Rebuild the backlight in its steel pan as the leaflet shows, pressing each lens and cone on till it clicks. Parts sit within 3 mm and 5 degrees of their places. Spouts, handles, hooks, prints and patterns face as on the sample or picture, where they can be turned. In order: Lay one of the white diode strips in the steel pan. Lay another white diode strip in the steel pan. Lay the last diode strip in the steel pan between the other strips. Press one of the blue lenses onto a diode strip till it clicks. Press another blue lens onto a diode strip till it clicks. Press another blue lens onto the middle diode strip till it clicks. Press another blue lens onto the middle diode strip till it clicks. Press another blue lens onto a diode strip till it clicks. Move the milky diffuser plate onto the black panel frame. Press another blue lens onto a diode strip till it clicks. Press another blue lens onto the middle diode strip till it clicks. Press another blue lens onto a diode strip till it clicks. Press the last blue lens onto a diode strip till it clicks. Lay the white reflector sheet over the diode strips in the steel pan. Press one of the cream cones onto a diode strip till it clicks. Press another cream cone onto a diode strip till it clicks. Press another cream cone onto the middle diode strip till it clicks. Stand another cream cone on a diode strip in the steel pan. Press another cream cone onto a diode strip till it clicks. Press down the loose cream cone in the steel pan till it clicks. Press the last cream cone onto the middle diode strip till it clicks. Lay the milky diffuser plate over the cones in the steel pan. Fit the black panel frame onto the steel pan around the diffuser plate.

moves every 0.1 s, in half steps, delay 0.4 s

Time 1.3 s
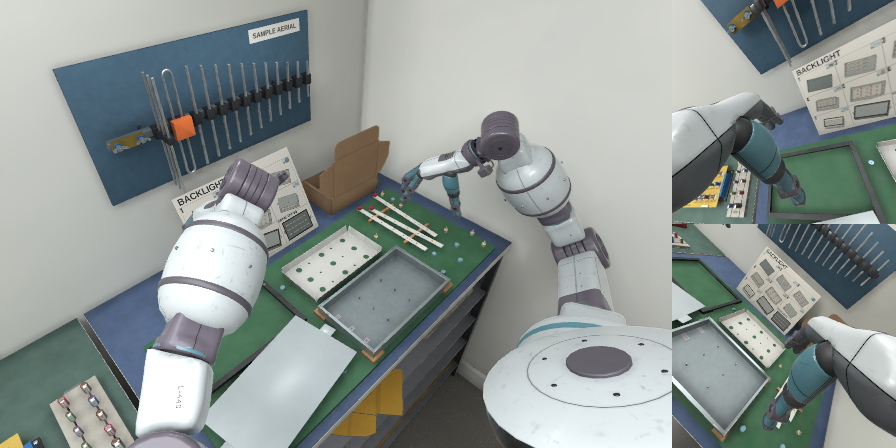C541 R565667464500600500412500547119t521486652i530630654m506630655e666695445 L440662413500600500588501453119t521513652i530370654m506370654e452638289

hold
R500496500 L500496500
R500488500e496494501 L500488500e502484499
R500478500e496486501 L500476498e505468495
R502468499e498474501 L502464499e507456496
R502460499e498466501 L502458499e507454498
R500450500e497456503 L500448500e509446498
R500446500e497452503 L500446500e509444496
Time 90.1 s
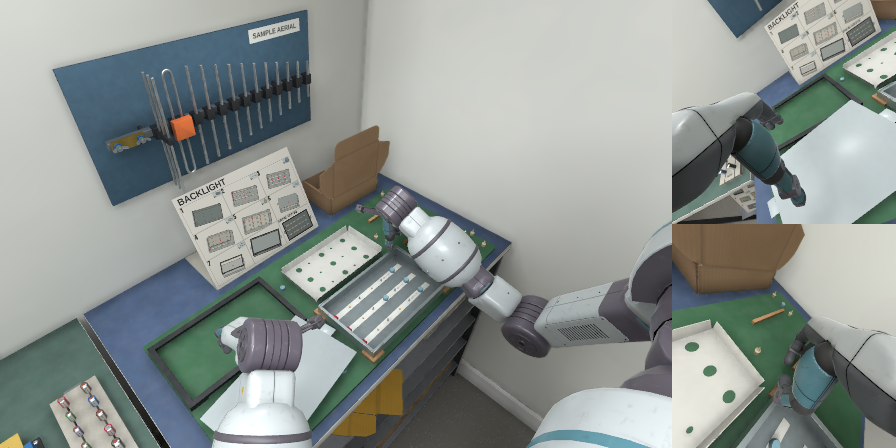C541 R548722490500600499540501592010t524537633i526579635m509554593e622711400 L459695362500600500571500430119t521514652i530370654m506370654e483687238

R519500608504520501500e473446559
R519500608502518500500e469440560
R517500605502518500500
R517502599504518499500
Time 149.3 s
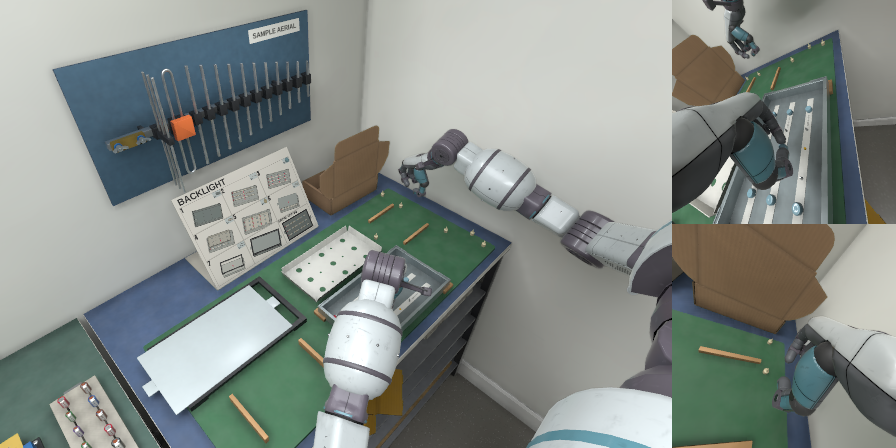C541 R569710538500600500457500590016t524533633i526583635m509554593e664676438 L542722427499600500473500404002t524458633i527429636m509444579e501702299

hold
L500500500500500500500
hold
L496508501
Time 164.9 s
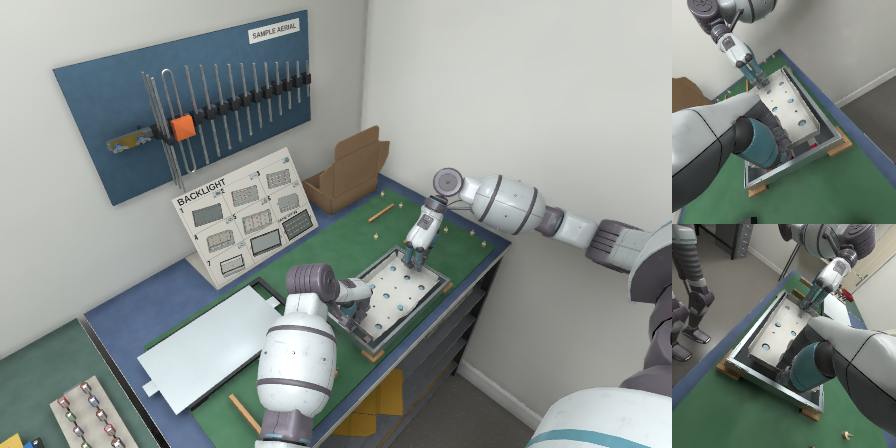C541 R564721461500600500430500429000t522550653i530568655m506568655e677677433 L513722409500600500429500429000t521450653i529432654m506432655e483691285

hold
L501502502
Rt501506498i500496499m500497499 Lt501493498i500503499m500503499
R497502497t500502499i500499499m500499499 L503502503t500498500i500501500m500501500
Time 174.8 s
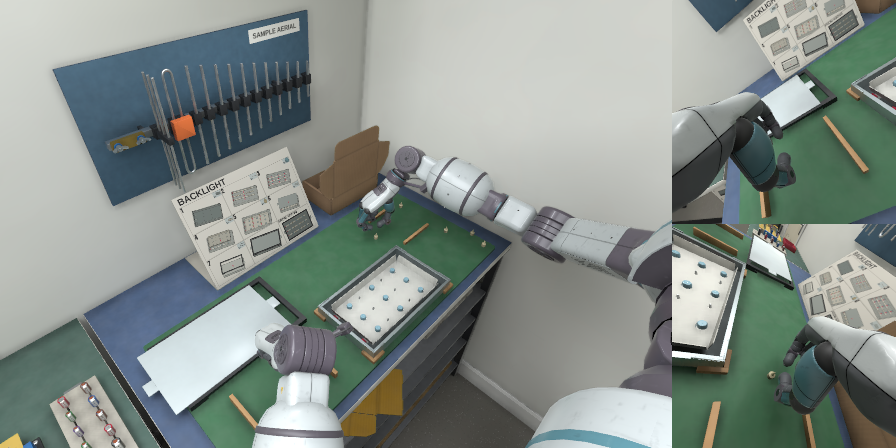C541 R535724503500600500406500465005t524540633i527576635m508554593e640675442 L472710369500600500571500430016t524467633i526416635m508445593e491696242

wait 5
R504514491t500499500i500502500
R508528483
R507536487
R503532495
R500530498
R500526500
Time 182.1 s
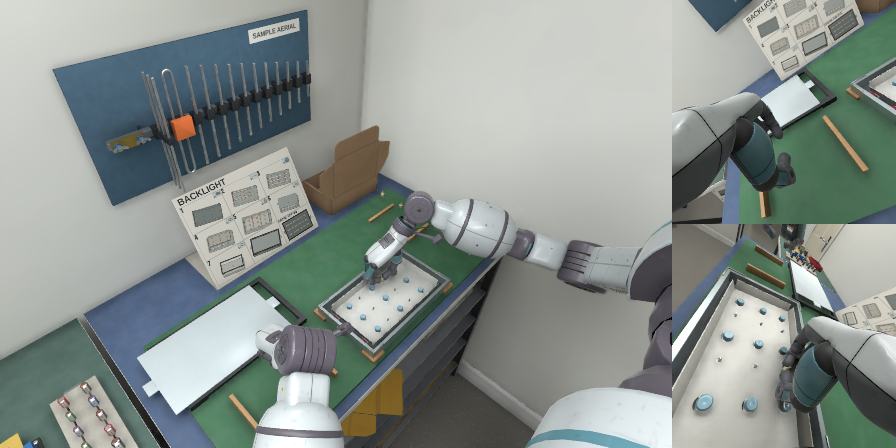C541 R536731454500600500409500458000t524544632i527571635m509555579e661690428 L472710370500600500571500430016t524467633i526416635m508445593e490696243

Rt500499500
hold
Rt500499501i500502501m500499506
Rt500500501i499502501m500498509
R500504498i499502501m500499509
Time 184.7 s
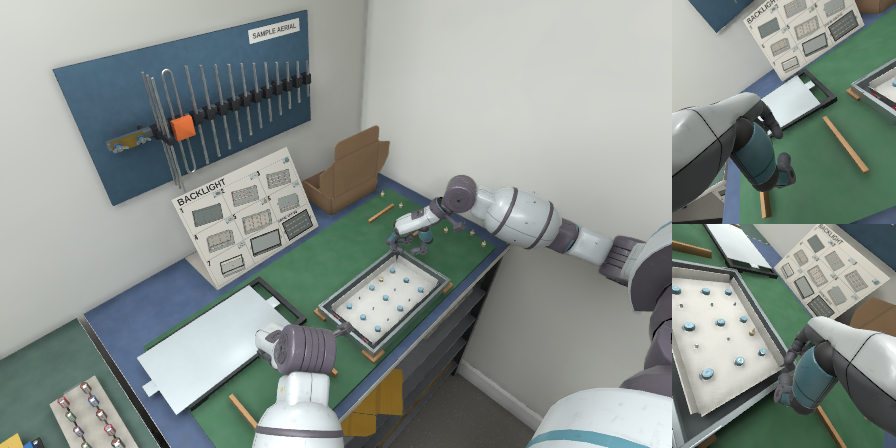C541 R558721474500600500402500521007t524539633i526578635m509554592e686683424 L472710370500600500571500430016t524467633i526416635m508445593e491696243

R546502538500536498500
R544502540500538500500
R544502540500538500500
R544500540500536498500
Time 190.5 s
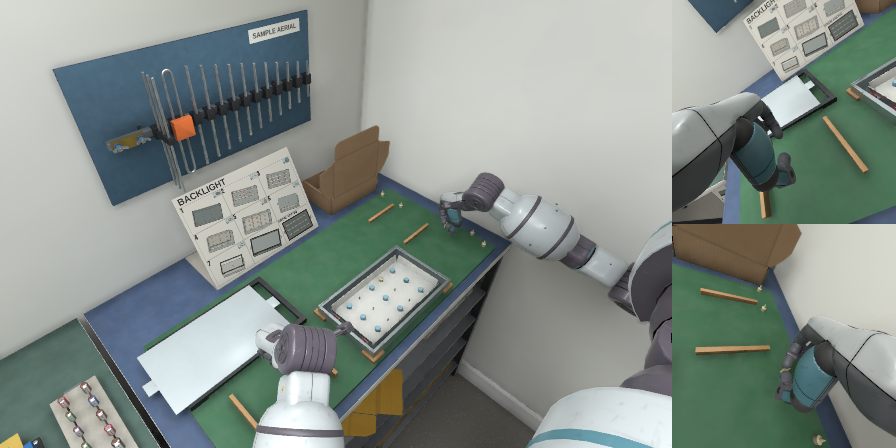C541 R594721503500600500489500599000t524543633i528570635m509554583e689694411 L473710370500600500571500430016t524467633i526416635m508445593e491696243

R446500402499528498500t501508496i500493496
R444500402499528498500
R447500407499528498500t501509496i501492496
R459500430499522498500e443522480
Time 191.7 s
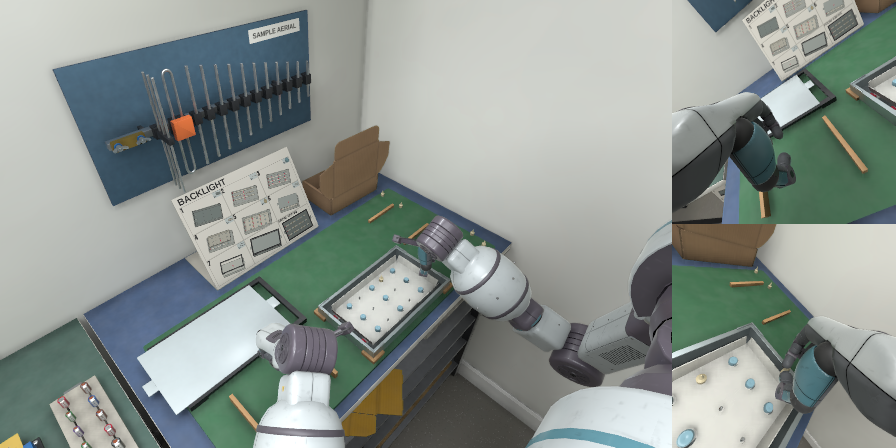C541 R568720455499600500537501593000t524543633i527570636m509556578e649719384 L473710370500600500571500430016t524467633i526416635m508445593e491696243

R458506428502522499500e409506393
R459512430502520499500e430498409
R475524453500514498500e468500445
R490530483500506500500t501507497i501493497e507502489
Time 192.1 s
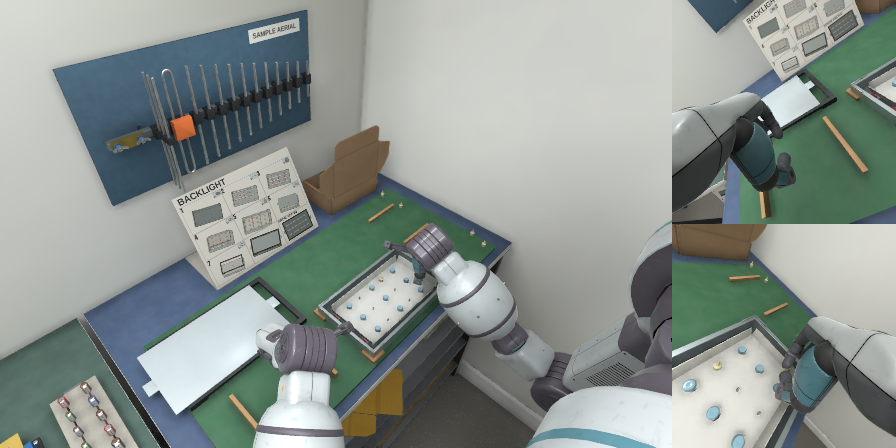C541 R563721446500600499546501589000t524543633i527570636m509556578e633724367 L473710370500600500571500430016t524467633i526416635m508445593e491696243

R500528498t501506497i501494497e521504507
Rt501505498i501495498
Rt501504498i501496498
R498500500m500500501
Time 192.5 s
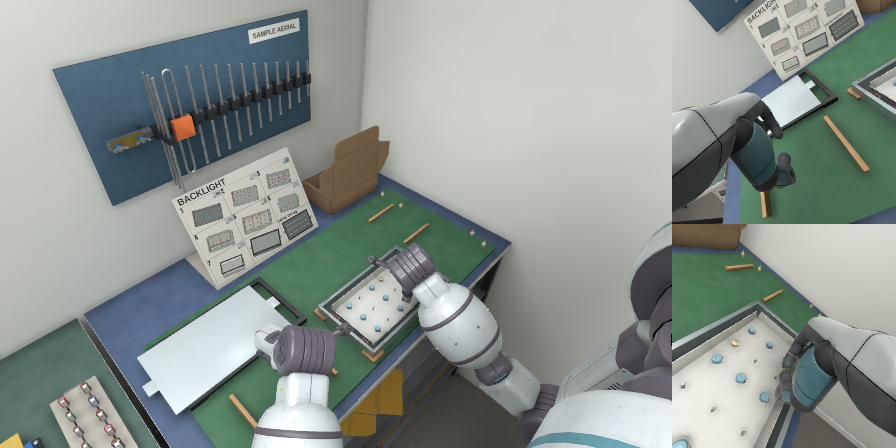C541 R556724433500600500557500582000t524543633i527570636m509556578e619725348 L472710369500600500571500430016t524467633i526416635m508445593e490696243

hold
R498504501m500499501
R495512503e508500510
R496516501e515500516
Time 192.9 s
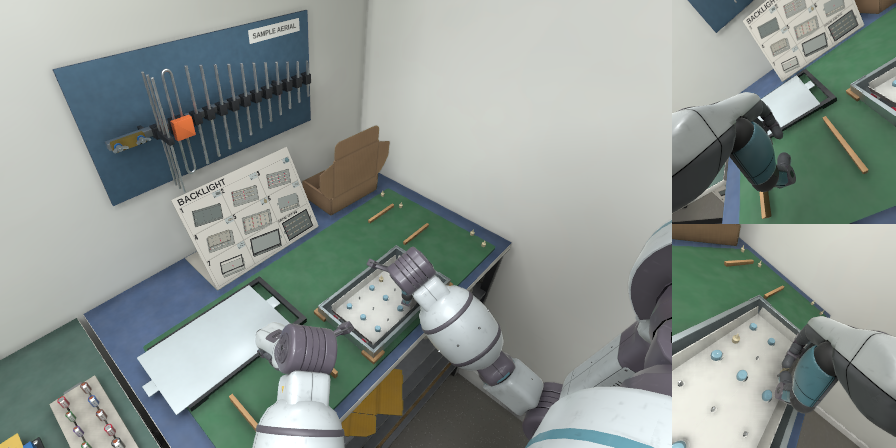C541 R556727433500600500557500582000t525543633i527570636m509556578e622725349 L473710370500600500571500430016t524467633i526416635m508445593e491696243

R500516502e516500512
R502512500e511500507
Rt501506498
R500508500t501507498i501495498m500500499
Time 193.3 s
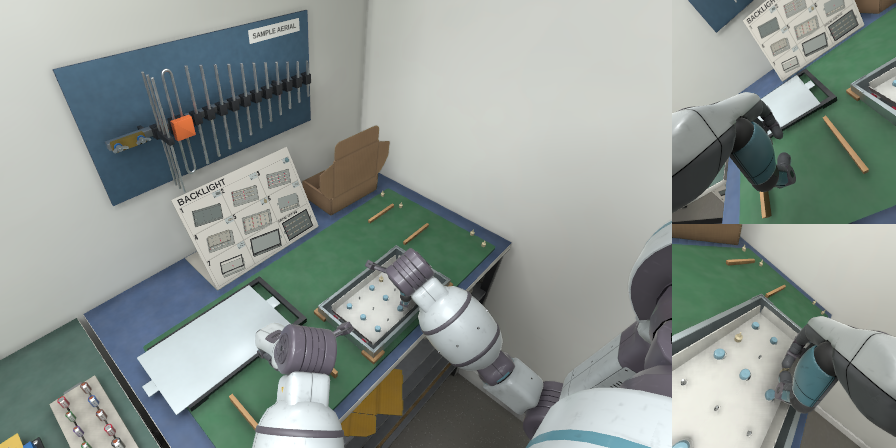C541 R556728434500600500557500582000t525543633i527570636m509555580e622725349 L472710370500600500571500430016t524467633i526416635m508445593e491696243

Rt501508498i501494498
Rt501509497i501492497
R500508500t501514494i502487493m500500501
R500512500t503521490i504481489
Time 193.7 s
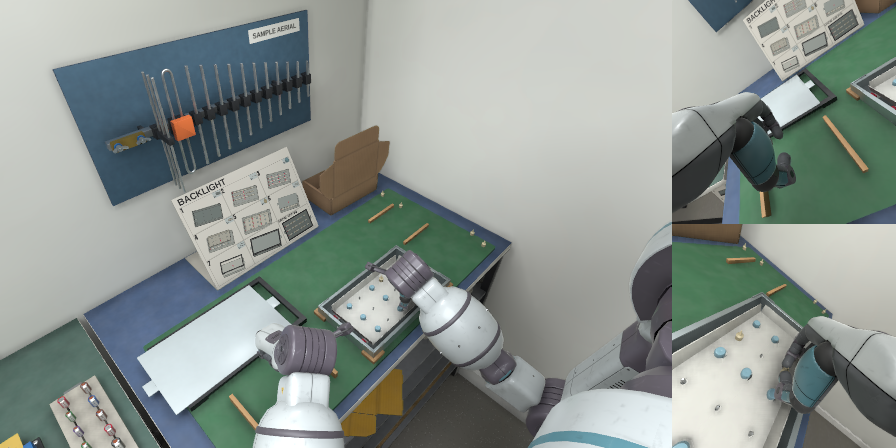C541 R556729434500600500557500582000t525543633i528570635m509555580e624725351 L473710369500600500571500430016t524467633i526416635m508445593e491696242

R500516500
R500522500m500500499e509502498
R500528500t502520490i504480488e511502497
R500534500
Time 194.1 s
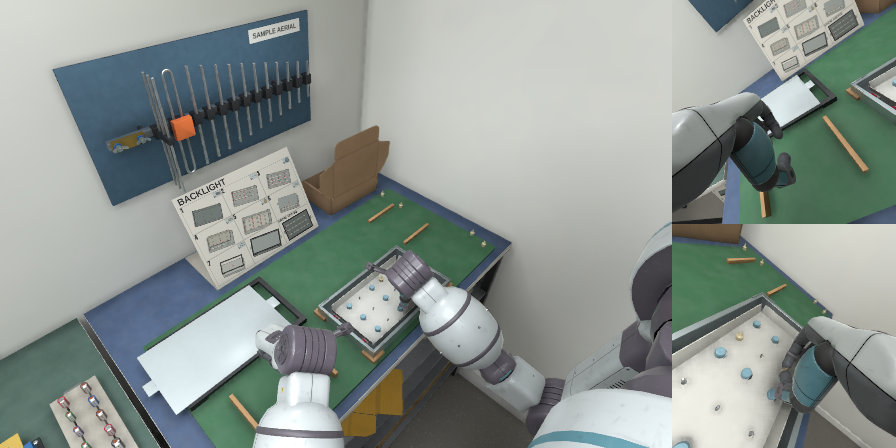C541 R555729434500600500557500582000t525543633i527570635m509555579e624725351 L473710369500600500571500430016t524467633i526416635m508445593e491696242

R500534500
R500528500
hold
hold
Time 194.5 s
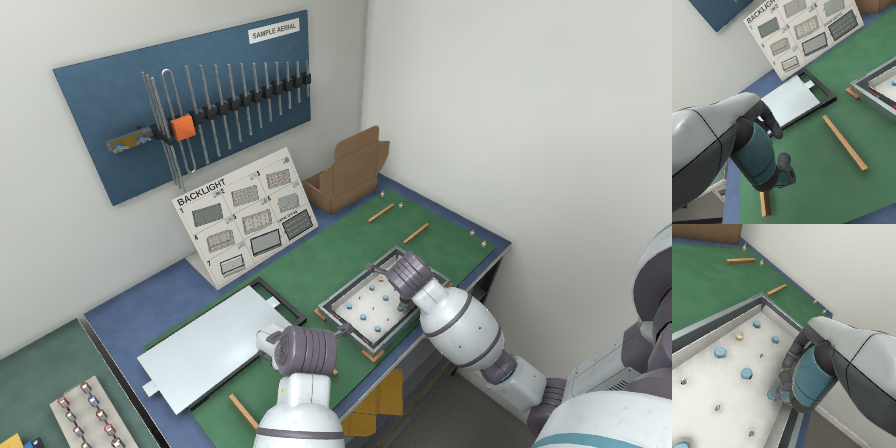C541 R556730434500600501557499582000t525543632i527570635m509555579e625725352 L473710369500600500571500430016t524467633i526416635m508445593e491696242

R498522500
R498524500
hold
hold
hold
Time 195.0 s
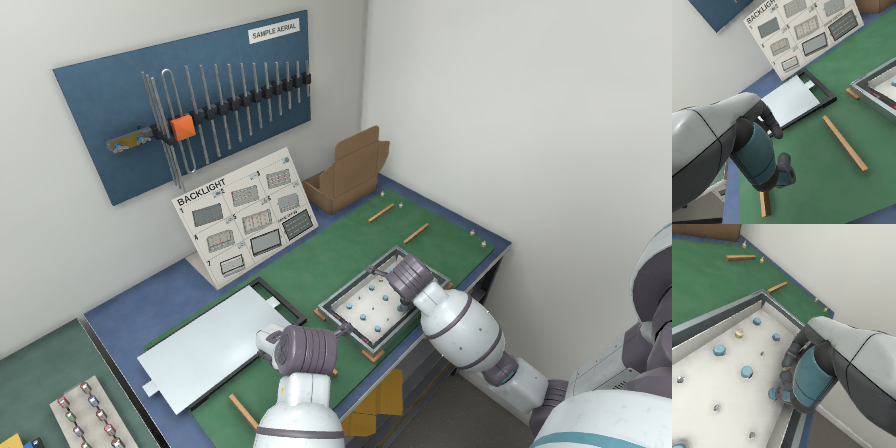C541 R556732434499600501557500582000t524544632i528570635m509555579e626726351 L473710369500600500571500430016t524467633i526416635m508445593e491696242

R498516500
R498506500t502515493i502484491
R498502501t501505498i501494497
R496500501t500499500i499500500
R496498501i496501500
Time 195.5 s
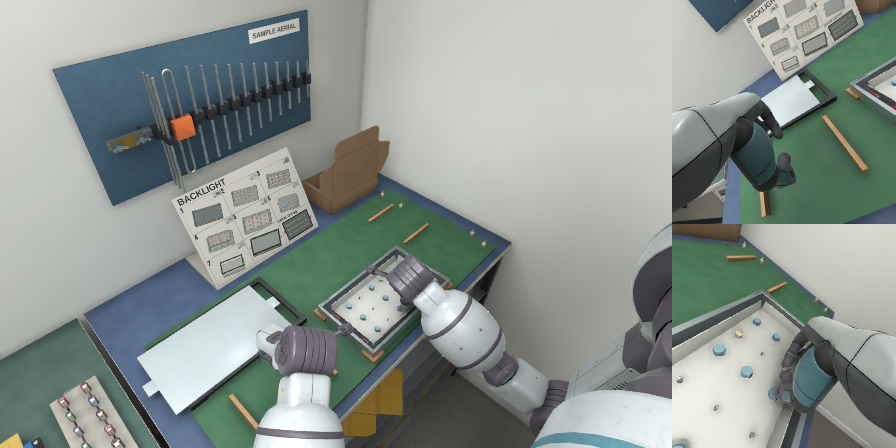C541 R556732434499600501557500582000t524543632i528570635m509555579e626726351 L473710369500600500571500430016t524467633i526416635m508445593e491696242

Rt501498500i499501500
Ri499501499
Rt500497500i499503499
Rt500498500
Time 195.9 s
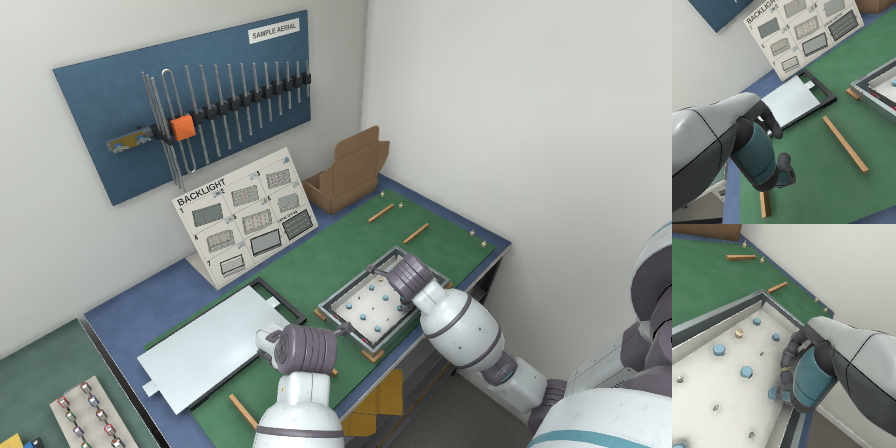C541 R556731434500600500557500582000t523543632i529571636m509555579e625726351 L473710370500600500571500430016t524467633i526416635m508445593e490696243

Rt500499500i500502500
Rt500501500i500502500m500499506
Rt500500501m500498509
R502502499t500500501i499501500m500498509
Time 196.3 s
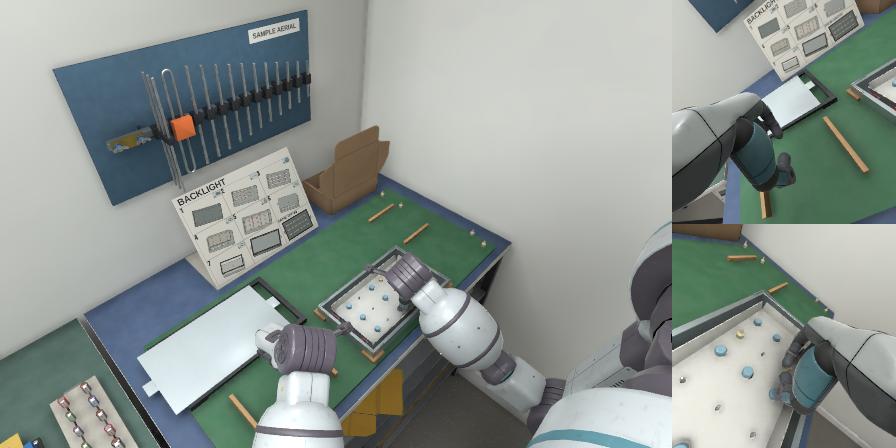C541 R555731434500600500557500582003t524541632i528573635m509555579e625725351 L472710370500600500571500430016t524467633i526416635m508445593e490696243

Rm500500507
Rm500501505
hold
Rm500501502
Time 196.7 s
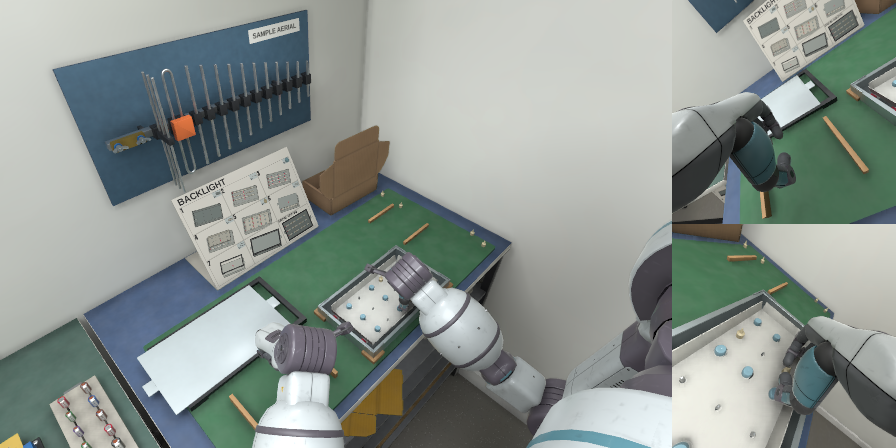C541 R555731434500600500557500582004t524540633i527576635m509553586e625725351 L472710370500600500571500430016t524467633i526416635m508445593e491696243

hold
R502492500t500498500i500502500
R502474500e478498490
R514460512500498500500e475498492
R534458529500494500500e499500512
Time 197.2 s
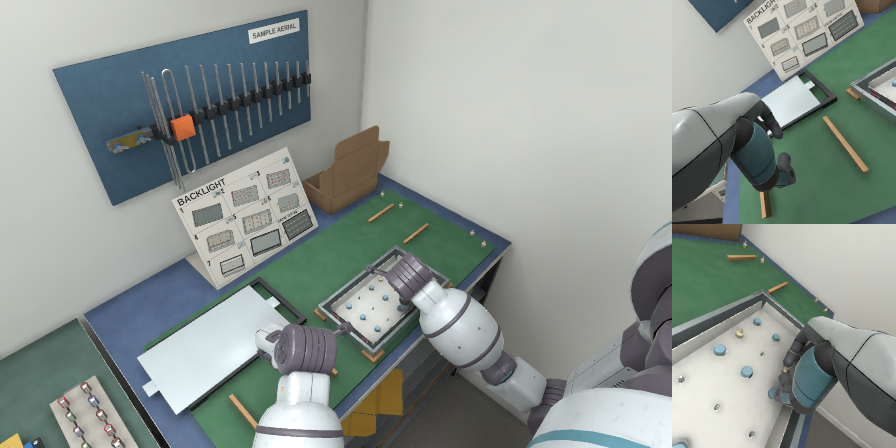C541 R556731434500600500557500582005t524540633i526576635m509554592e625725351 L472710370500600500571500430016t524467633i526416635m508445593e491696243

R558466547500490500500
R577484562500486500500
R585498566500486500500
R585500566500486500500e570500532
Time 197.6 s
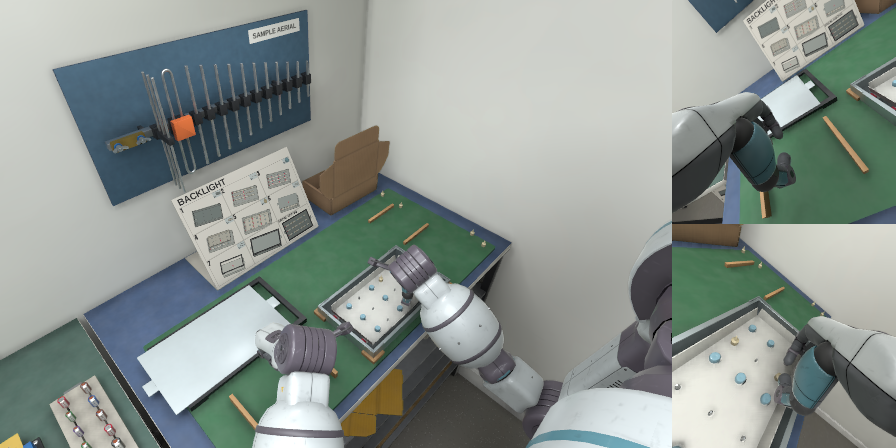C541 R558725435500600500556500583008t524538633i526578635m509555593e622725350 L472710369500600500571500430016t524467633i526416635m508445593e491696243

R583500566500486498500e574498535
R584500568502486499500e572496532
R584502568502486500500e569494527
R584500568502486500500e584488535
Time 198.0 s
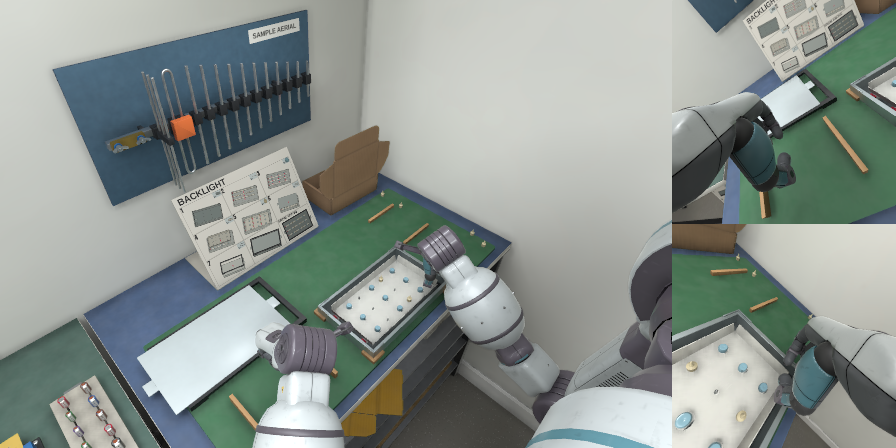C541 R574722449500600499547501588008t524538633i526578635m509555593e631726356 L473710370500600500571500430016t524467633i526416635m508445593e491696243

R584500568502486500500e587484538
R587502567500486500500e579484530
R585502566500486500500e568482523
R583498566502486500500e563480522
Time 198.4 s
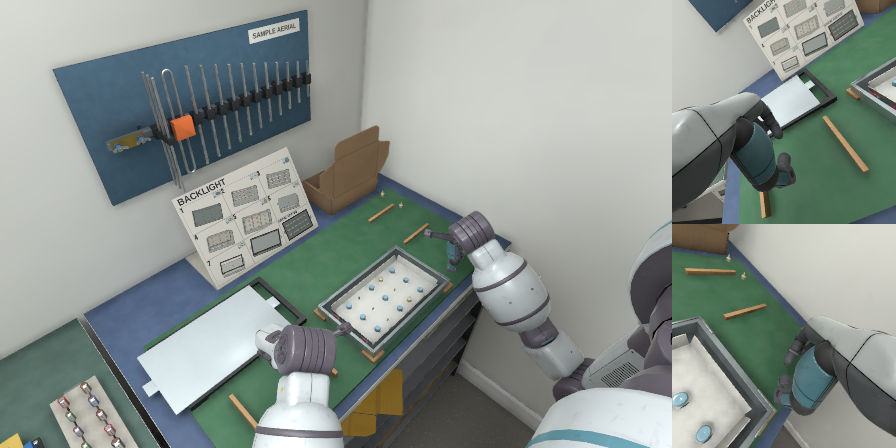C541 R592722464500600500537500593008t524538633i526578635m509555593e647725364 L472710370500600500571500430016t524467633i526416635m508445593e491696242

R579502563502486500500e559482519
R574506557500486500500e553482517
R560510548500490500500e542484512
R539512532502494500500
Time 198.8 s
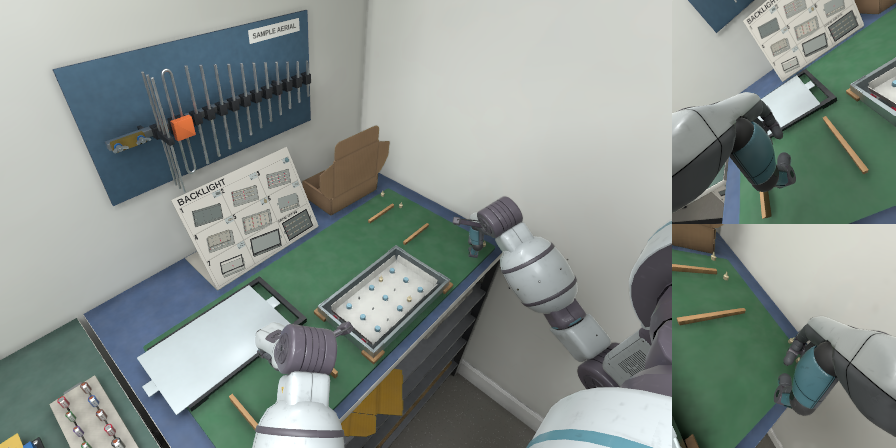C541 R611721479501600499527500596008t524538633i526578635m509555593e664721372 L472710370500600500571500430016t524467633i526416635m508445593e491696242

R521512515502496500500
R507506506
hold
hold
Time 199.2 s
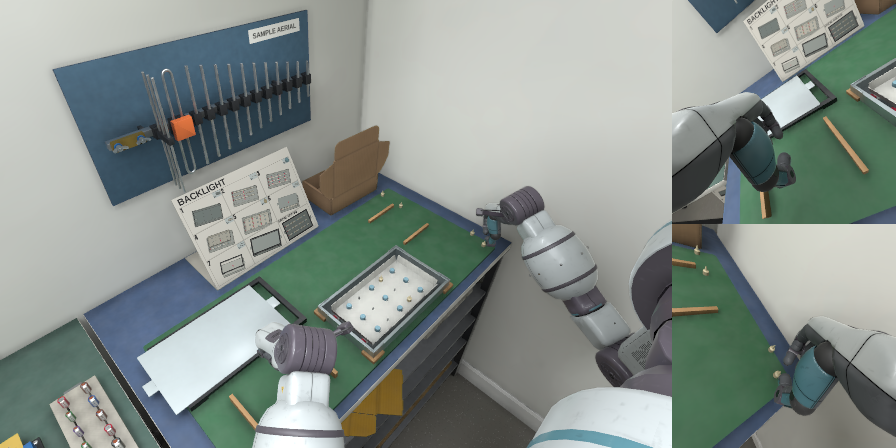C541 R625723491500600499518501598008t524538633i526578635m509555593e675717376 L473710370500600500571500430016t524467633i526416635m508445593e491696243

hold
hold
hold
R500498500
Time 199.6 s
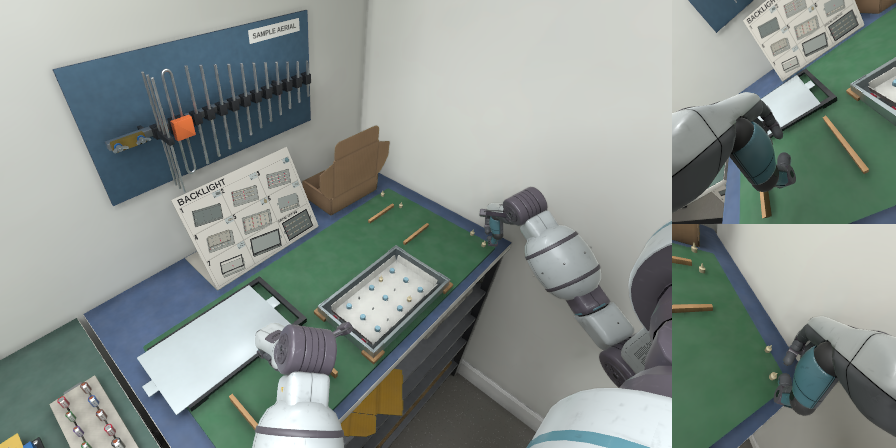C541 R627724492500600500517500599008t524538633i526578635m509555593e677716376 L472710370500600500571500430016t524467633i526416635m508445593e491696242

hold
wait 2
R494516501
R488532499
R490536500
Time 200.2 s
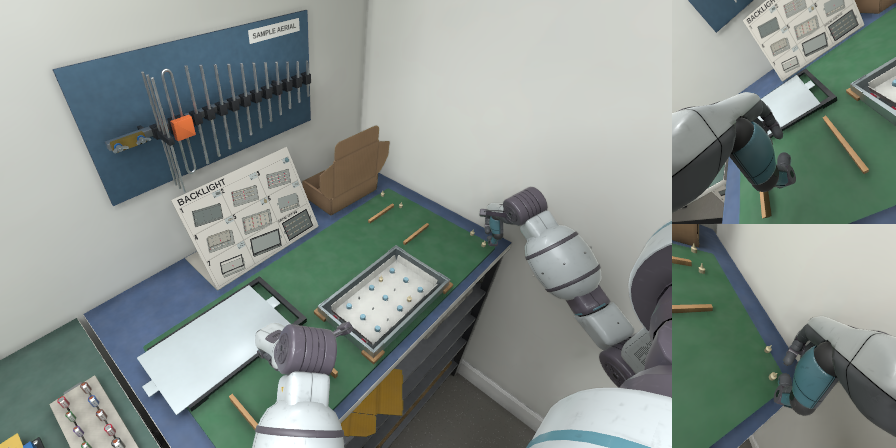C541 R627724492500600500517500599008t524538633i526578635m509555593e677716376 L472710370500600500571500430016t524467633i526416635m508445593e491696243

R496534499
R498530500
R500526500
R500514500
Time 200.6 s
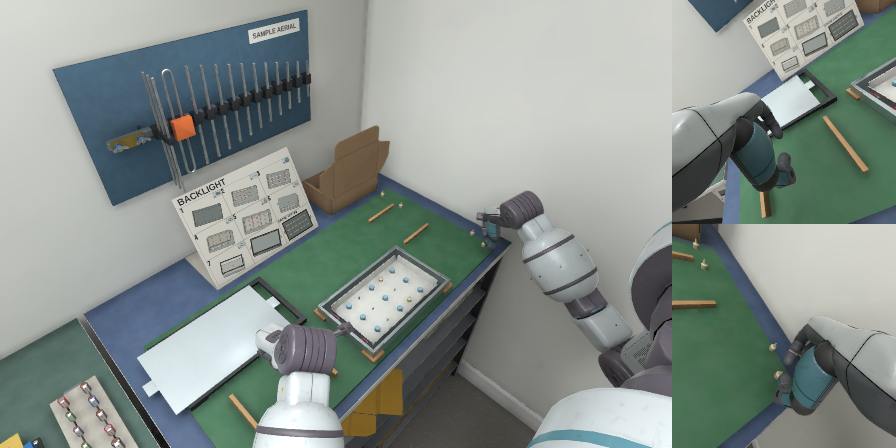C541 R625728492500600500517500599008t524538633i526578635m509555593e676717375 L473710370500600500571500430016t524467633i526416635m508445593e491696243

hold
R500510500
Rt500500501i499501502
hold
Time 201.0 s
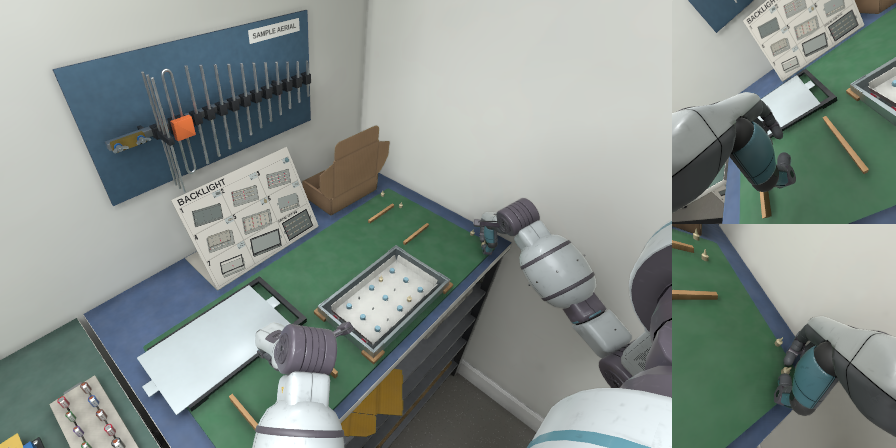C541 R625733492500600500517500599008t524538633i527577634m509555593e676718372 L473710369500600500571500430016t524467633i526416635m508445593e491696243

R500506500
R500502500
R500498500
R500496500i499502502
R500496500
hold
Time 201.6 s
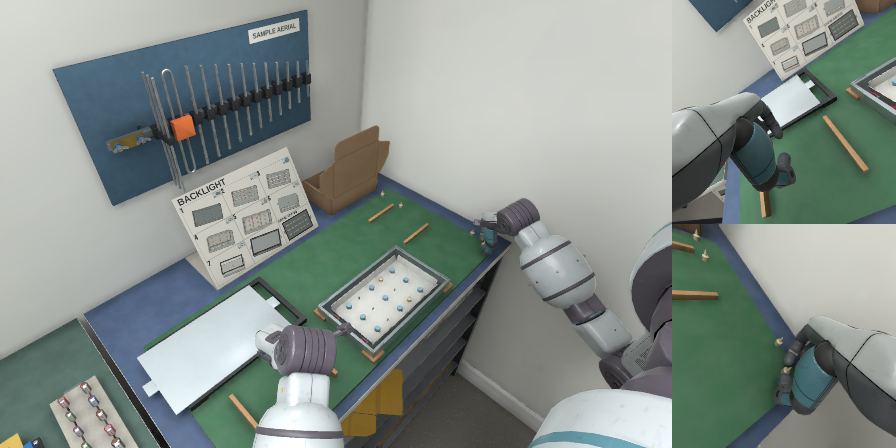C541 R625733492500600500517500599007t524538633i526577635m509555593e676718372 L472710369500600500571500430016t524467633i526416635m508445593e491696242

hold
Rt500504499i501495499
Rt500505500i501493499
Ri501493499
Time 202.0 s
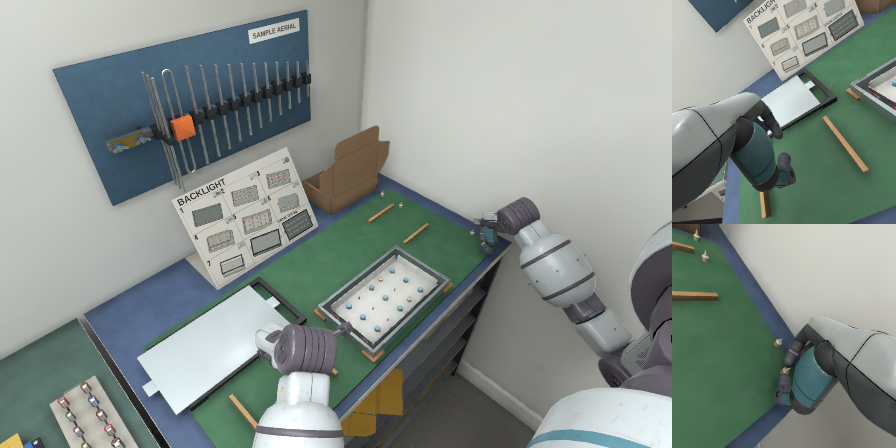C541 R625732492500600500517500599008t524538634i526579636m509555593e675718372 L472710370500600500571500430016t524467633i526416635m508445593e491696243

Rt500503500i501494500
Rt500498499i500499499
Rt501501498i501497498m500500499
Rt501505497i501495496m500499496
Rt501508497i501493497
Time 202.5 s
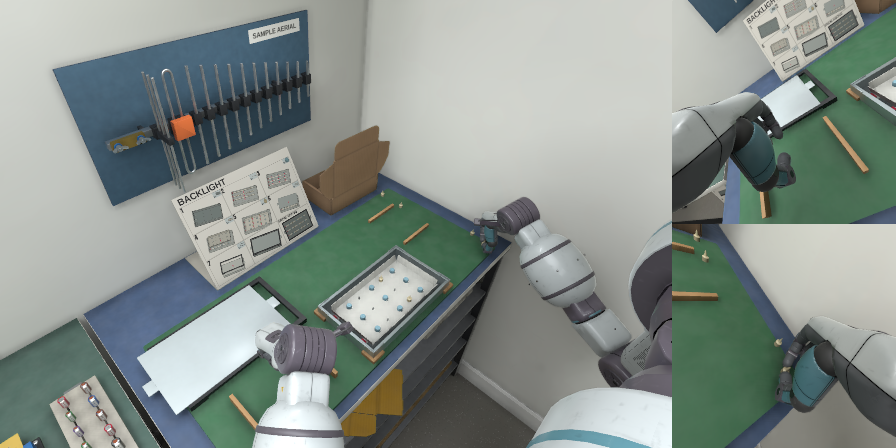C541 R625732492500600500517500599001t524542634i527573636m509555593e675718373 L472710370500600500571500430016t524467633i526416635m508445593e491696243

R500492500i501494497m500500496
R500476500t500507497i501493497m500500496
R491460494t500506498m500500496
R473448483500498500500t500503499i501496498m500500496
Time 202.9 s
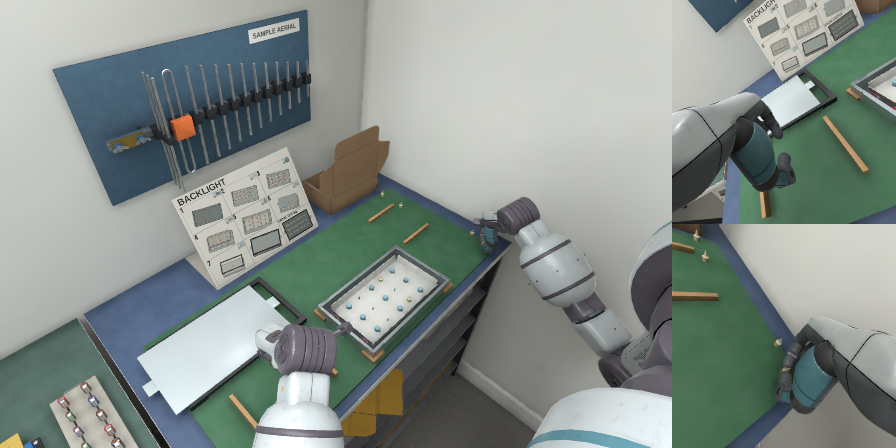C541 R625732492500600500517500599000t524542632i527571635m509554591e675718373 L472710370500600500571500430016t524467633i526416635m508445593e491696243

R450454469i501497499m500500496
R427474455498496500500i501496498m500500496e472506505
R412492447498494500500t501504499i501495498m500500497e468510496
R411498445500494500500t501505498i501494497m500501497
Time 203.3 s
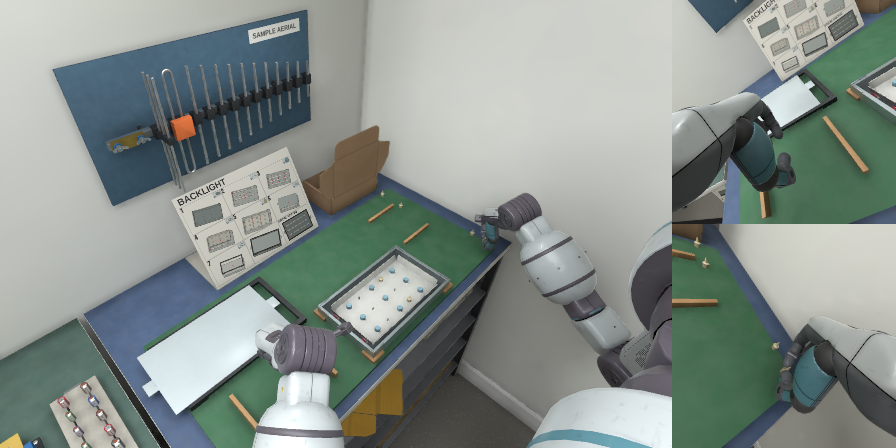C541 R624727492500600500517500599000t524544632i527571635m509554586e675717374 L473710370500600500571500430016t524467633i526416635m508445593e491696243

R411500445500494500500
R411500445500494500500t501506497i501493496m500501499
R411500445498494500500t501507497i501492496
R411500445498494500500e454510493
